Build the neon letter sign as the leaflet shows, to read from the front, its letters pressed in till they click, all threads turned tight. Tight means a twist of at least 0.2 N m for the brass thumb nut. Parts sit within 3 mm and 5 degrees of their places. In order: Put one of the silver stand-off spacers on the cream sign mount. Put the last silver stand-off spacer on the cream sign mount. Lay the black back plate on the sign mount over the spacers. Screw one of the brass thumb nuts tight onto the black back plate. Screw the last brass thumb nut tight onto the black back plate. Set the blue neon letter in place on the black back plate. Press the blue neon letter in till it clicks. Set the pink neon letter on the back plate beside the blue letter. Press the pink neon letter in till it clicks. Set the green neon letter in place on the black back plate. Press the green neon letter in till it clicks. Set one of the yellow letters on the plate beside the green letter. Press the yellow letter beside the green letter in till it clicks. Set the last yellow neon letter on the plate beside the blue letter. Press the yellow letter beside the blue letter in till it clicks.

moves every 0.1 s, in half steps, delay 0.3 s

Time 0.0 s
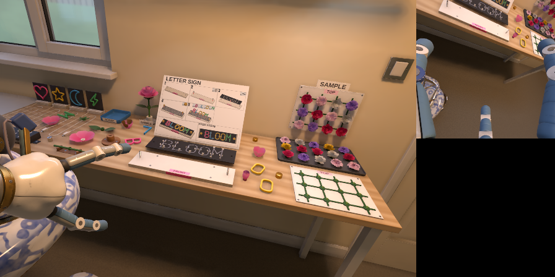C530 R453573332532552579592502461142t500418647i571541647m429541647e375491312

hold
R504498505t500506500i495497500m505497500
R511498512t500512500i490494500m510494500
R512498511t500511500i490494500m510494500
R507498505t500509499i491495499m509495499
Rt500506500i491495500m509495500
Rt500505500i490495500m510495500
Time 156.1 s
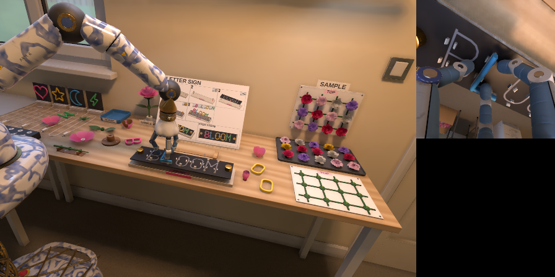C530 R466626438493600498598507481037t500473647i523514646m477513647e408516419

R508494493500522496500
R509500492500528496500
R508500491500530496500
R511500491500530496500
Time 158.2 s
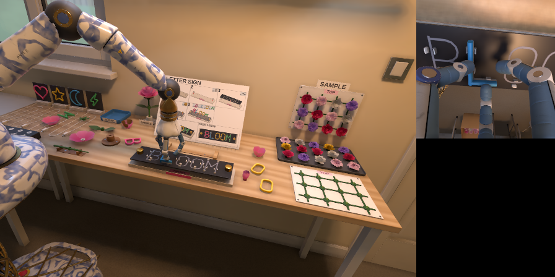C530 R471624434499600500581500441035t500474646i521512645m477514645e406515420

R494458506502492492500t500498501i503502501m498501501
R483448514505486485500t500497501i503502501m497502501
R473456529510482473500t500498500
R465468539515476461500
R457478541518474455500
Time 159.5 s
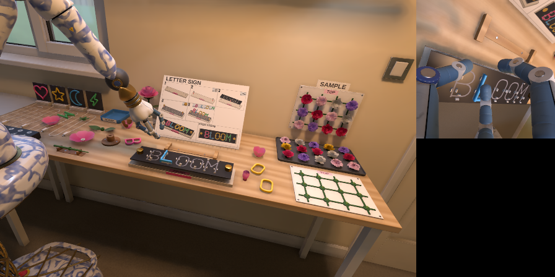C530 R455611453542587525590464474040t500472646i524514646m476514647e383493411

R461502552467472531500
R464504550464474534500
R464508550466476533500
R468516544476480526500e529544543
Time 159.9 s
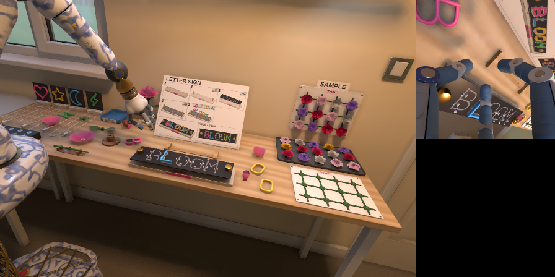C530 R443611467531592525594466506040t500472646i524514646m476514647e380494419

R472524535484484516500
R483532519492490509500
R495534507
R500522500
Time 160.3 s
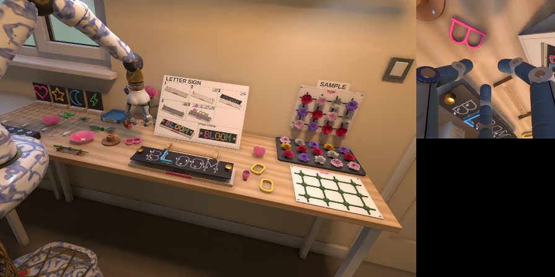C530 R434613477505600504595494530040t500472646i524514646m476514647e384503430

hold
hold
R500500500
R500502500t500502500i498499500m503498500
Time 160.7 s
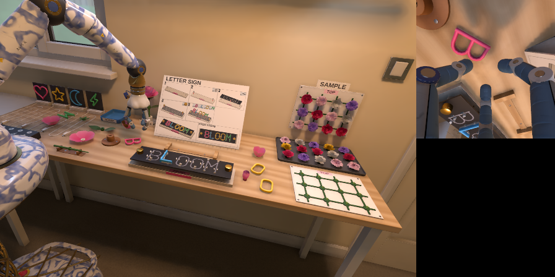C530 R431619480499600499593501536040t500472646i524514646m476514647e387508434

R500512500t500505500i496498500m505497500
R500526500
R500540500t500505500i496498500m505497500
R501548502502498499500t500505500i496498500
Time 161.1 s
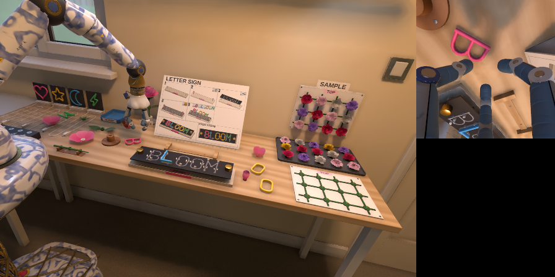C530 R431620480499600499594501535038t500473646i523513646m477514647e387508434

R500552500t500501500i499500500m501499500
R500550500t500504499i495497498m506497498
R500538500t500502500i498499500m501499500
R500526500t500503499i497498499m504498498
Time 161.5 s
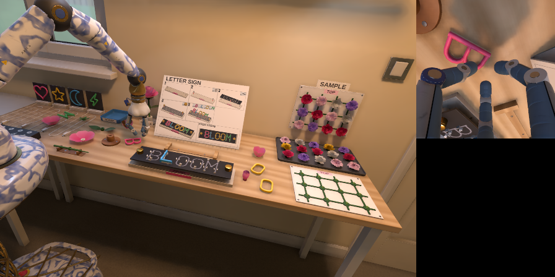C530 R431629480500600499593501536026t500479646i519511647m482510647e389512436

R500512500t500506498i493495497m508495496
Rt500500501i500500501m499501501
hold
hold
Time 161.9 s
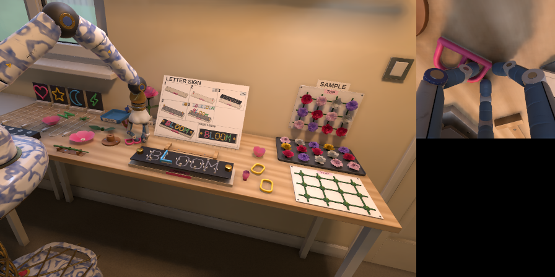C530 R431637480500600500593501536019t500482646i516509646m486508646e392516439

Rt500502501i499499501m501499501
Rt500505500i496497500m504497500
Rt500506500i495497500
Rt500506500i495497500m505497500
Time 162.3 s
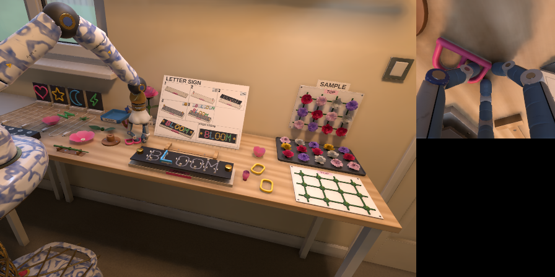C530 R431637480500600500593500536020t500482647i516509647m485509647e392516439

Rt500501500i495497500m505497500
Rt500503498i496497498m504497498
Rt500508495i491495494m508495494
Rt500513493i488493491m512492491
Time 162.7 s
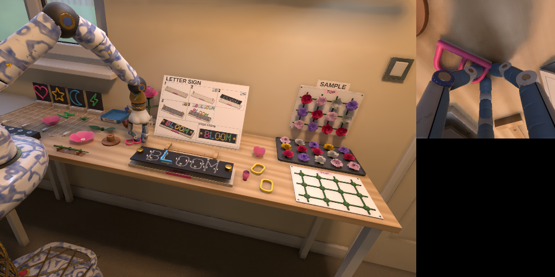C530 R431637480500600500593500536011t500487647i512507647m488507647e392516439

Ri490493493
Ri493493495
Rm509491494
Ri494492496
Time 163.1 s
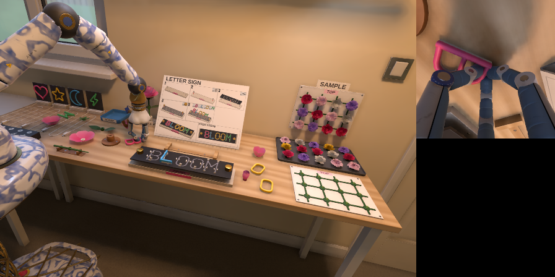C530 R431637480500600500593500536005t500488646i507506645m491506646e392516439

hold
R500496500
R500480500
R499462498i495492495m508490493
R501444497504494495500
R501436495508486491500
R506434487517480481500
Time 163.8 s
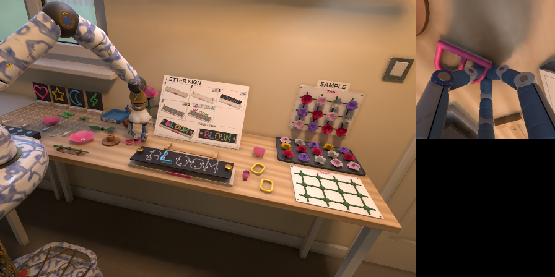C530 R431635480500600500593500536005t500488646i507506645m492506645e391515439

R513438479524474470500i496492496m508490494
R519448468526470462500
R523458459523468457500
R532468452514468457500
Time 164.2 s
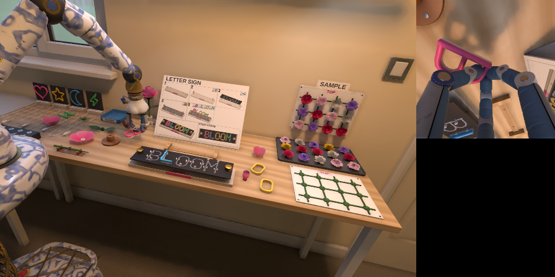C530 R432622479507599507589490544005t500488646i507505645m492506645e386505431

R538478446502466464500
R542488446486466480500i497492497m507490494
R545496446472468495500
R544500449463468512500
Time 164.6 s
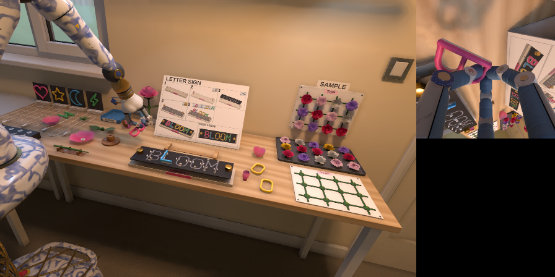C530 R438613472532590529568457559005t500488646i507505645m492505645e379494417

R542504453458470527500
R542506453460472535500
R540514456465472536500i498492497
R534526462476476530500
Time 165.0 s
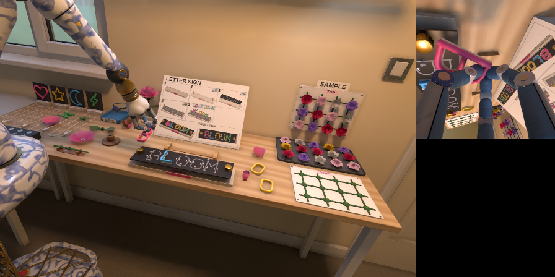C530 R447611460530593521548466581005t500488646i507505645m492505645e386494410

R527536471482480522500
R515540482491488512500t499512493m506489494
R504538495498494504500
R499522498
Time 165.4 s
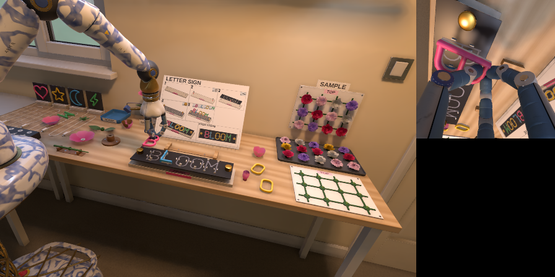C530 R455615450504600500533498594005t500488646i508505645m492505645e401504409

hold
R500500500
hold
R498502501
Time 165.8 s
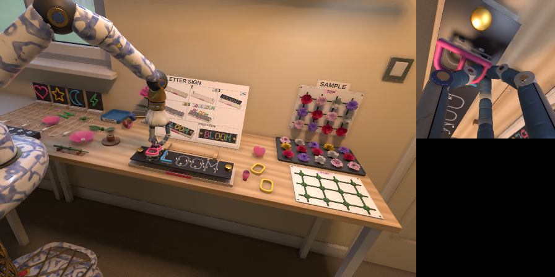C530 R457622448498600496527504596005t500487646i508505645m491505645e406510410

R499510503498498501500i499492498m506490495
R502520503497498502500
R502524503497498502500
R501522502
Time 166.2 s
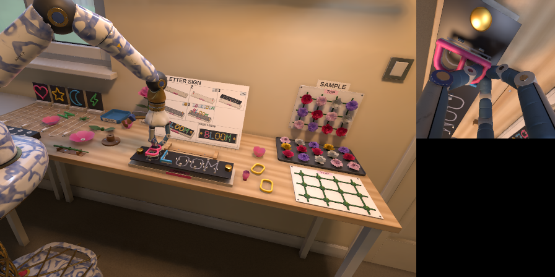C530 R457622448498600496527504596005t500487646i508504645m491505645e406510410

R500512500
hold
hold
Rt500507497i499496499m503495498
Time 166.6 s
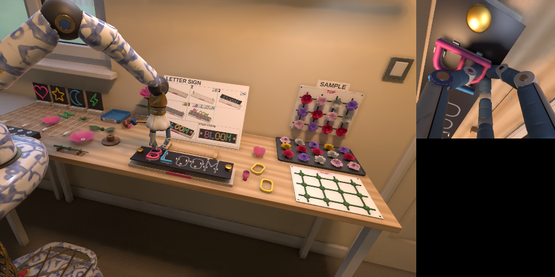C530 R457627448497600494526506596005t500487646i508504645m491504645e409513412

Rt500500501i499500500m501500500
Rt500499500i501500500m499500500
Rt500498500i502500500m498500500
Rt500498499i503500499m498500499
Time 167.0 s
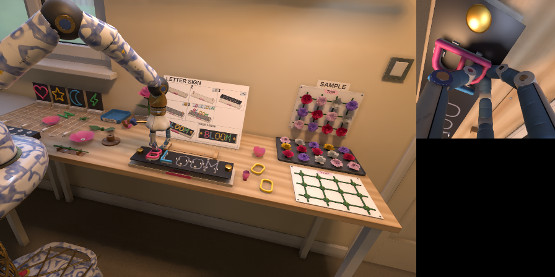C530 R457627448497600494526506596006t500487646i508505645m491505645e409513412

Rt500498500i504501500m497501500
Rt500494500i509504501m492504501
Rt500493500i508505501m492505501
Rt500494500i507504502m491505502
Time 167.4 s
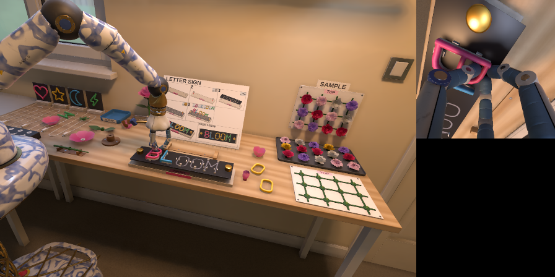C530 R457627448497600495526506596010t500484646i509506645m490506645e409513412

Rt500499500i506504502m493504502
R500498500t500501500m494504501
R500494500t500502500m495503501
R500484500i503502501m497502501
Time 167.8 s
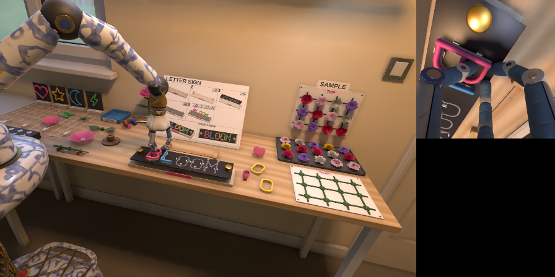C530 R457627448497600495526506596025t500477646i516509646m483510646e409513412

R500474500i499500500m502499500
R499476494502492499500m503498500
R497488479502478499500i498499499m503498500
R497496467504468500500m502499500
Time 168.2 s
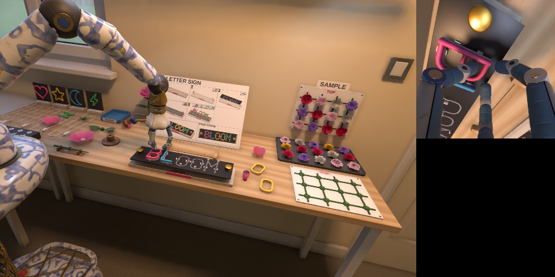C530 R457625448497600494526506596030t500479646i520512647m478513647e408513412

R495500464504464500500i499499500
R495500464504462500500e501488458
R496500465504462500500
R497504471503472498500
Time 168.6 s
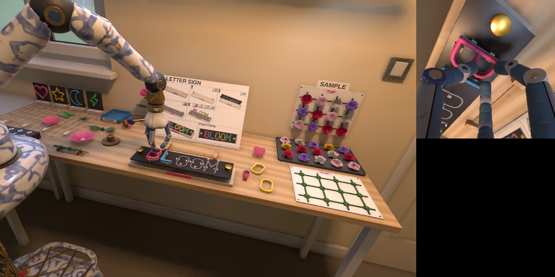C530 R457622444498600496512504599027t500479646i518511646m481511647e407509407

R497508488502488499500
R499510498
R502510499
R502510499
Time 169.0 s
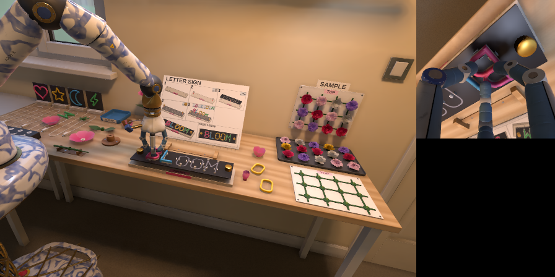C530 R456623437500600500485500599026t500479646i518510647m481511647e407507400

R502514499
R500518500
R500520500
R500522500
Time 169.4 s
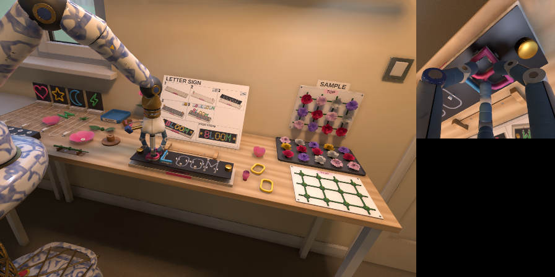C530 R456624437500600500485500599026t500479646i518510646m482510646e407507399

Ri500501501
Rt500502500i498500500m502499500
hold
Ri498499500
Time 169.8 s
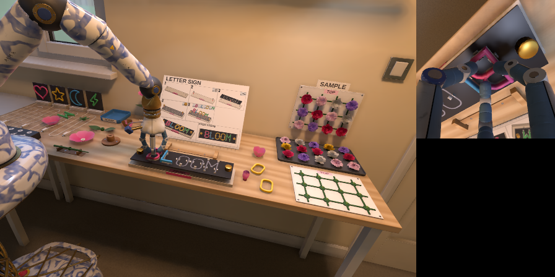C530 R456624437500600500485500599026t500479646i518510646m482510646e407508400

R499524498
R499528498
R499530498
R500528500
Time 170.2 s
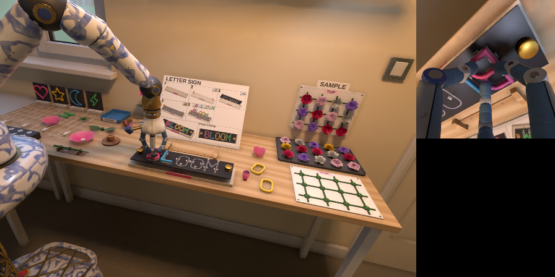C530 R456624437500600500485500599026t500479646i518510646m482510646e407508400

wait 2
R500508500t500499500i500499500m500499500
R498486501t500493501i505503501m494503501
R488458503502500496500t500486501i511506501m488506501
R472436507504500491500t500486501i513507501m487507501
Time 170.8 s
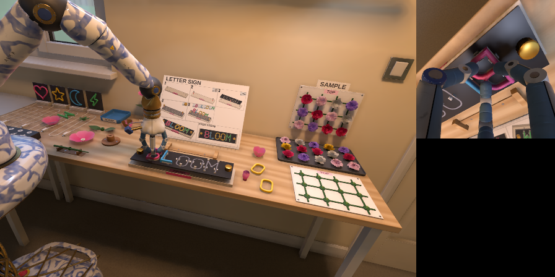C530 R456624437500600500485500599025t500480646i518511645m482511646e407508400

R449444516511504482500t500491500
R429464525517508474500i505503500m496503500
R416482530524516470500
R417494536528522472500
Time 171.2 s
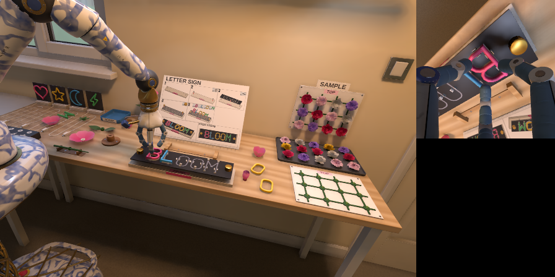C530 R454618437502600501485500599041t500470647i524514646m475514647e401502398

R428500544530524480500
R438500552531526489500
R439500563530528499500
R433502576527530510500
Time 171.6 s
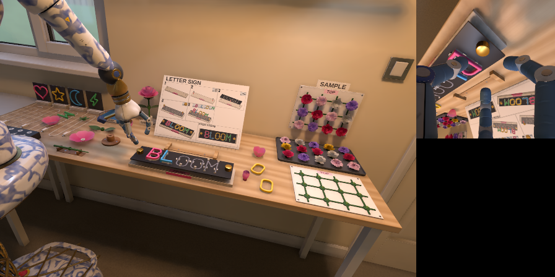C530 R437611444525595516495485599055t500464647i531518647m469518647e381489400

R425502582524534518500
R419502579523534524500
R413502573521534525500
R410502568520536527500
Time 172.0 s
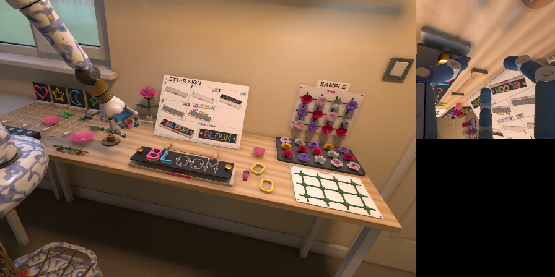C530 R423611458532590529515464592056t500464647i531518647m469518647e370487407

R405500564520536527500
R404500558520536530500
R403500551518538531500
R402500547516538532500
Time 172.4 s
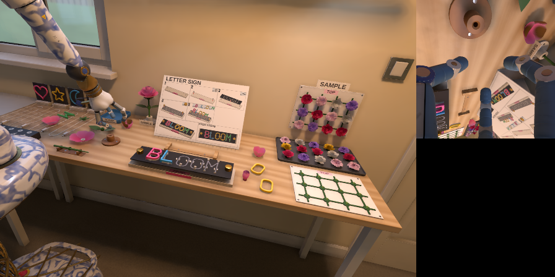C530 R405611474525590536546456577056t500464647i531518647m469518647e364487413

R401500545516538532500
R403500544517540534500
R403500549514540536500
R405500552512540537500
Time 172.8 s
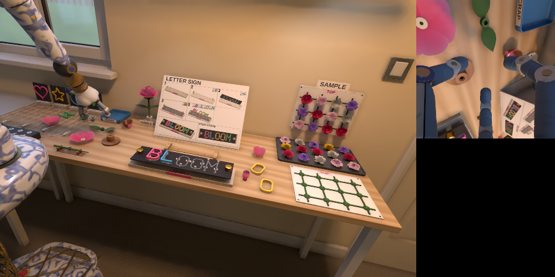C530 R387611484518590541572460557056t500464647i531518647m469518647e357487417

R408498557509540536500
R410498561507538535500
R416500562497534532500e447518535
R427498558487530526500e424524537
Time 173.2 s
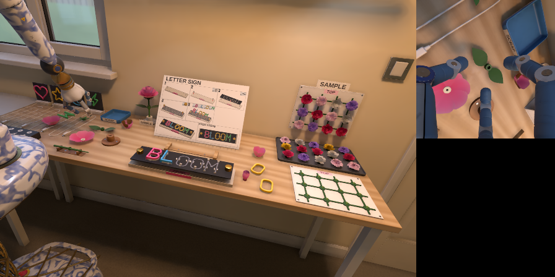C530 R365612494509588546593477527056t500464647i531518647m469518647e352489421

R434496554478528522500e418530538
R435498556470526515500
R433500557462526510500
R432502558460528507500
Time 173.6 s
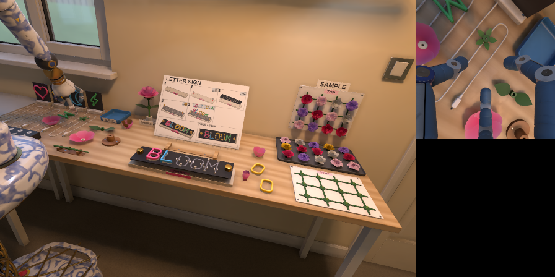C530 R347612507501589545600500499056t500464647i531518647m469518647e339493429

R433506557463526503500
R443516549472522500500
R452524537484518500500
R473530520494510501500
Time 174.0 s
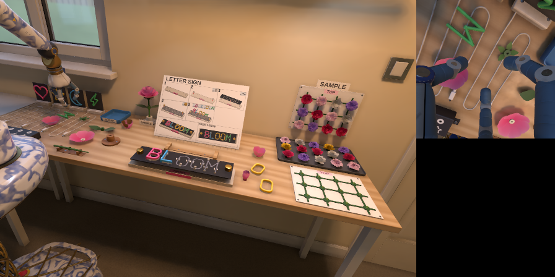C530 R330612520499598518596506474056t500464647i531518647m469518647e322506441

R491534508
R499522503501502502500
hold
hold
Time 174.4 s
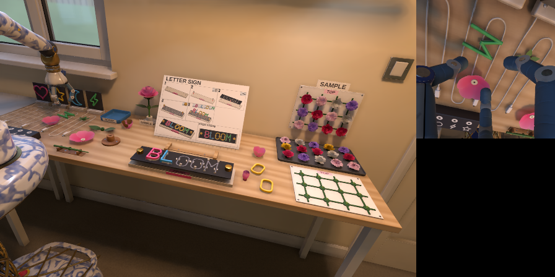C530 R321616527501600503592501461056t500464647i531518647m469518647e316521451

hold
hold
R501512502503500501500
R503524505504498500500
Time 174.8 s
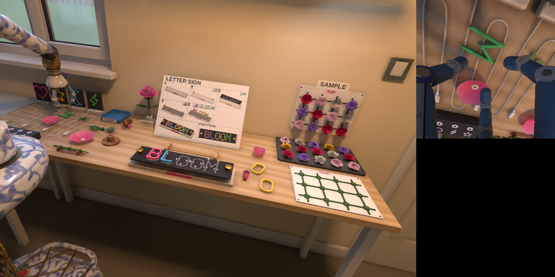C530 R320620528500600503592501460056t500464647i531518647m469518647e316522452

R504536511509498499500
R502542515513500502500
R503546512511500503500
R502546508507500500500
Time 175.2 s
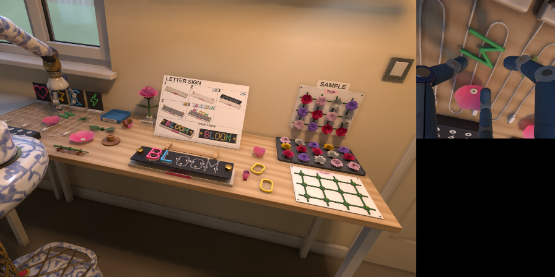C530 R321624529500600506592502461056t500464647i531518647m469518647e316523453

R500538504
R500526500
R502512499
hold
